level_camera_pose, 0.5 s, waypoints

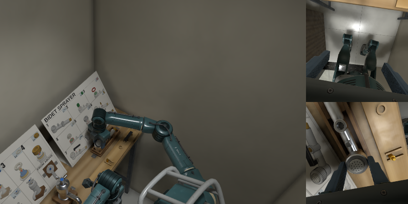R -109 1213 867, 0 100 0, 78 0 -63, 45. L -22 1035 449, 0 100 0, 56 0 83, 110. Base. Camera 2116, 10 71 70, 99 -14 0
R473803467500600500578500437045 L495759362500600500556500583110 B500500500

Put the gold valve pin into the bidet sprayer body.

R473803467500600500577500436056
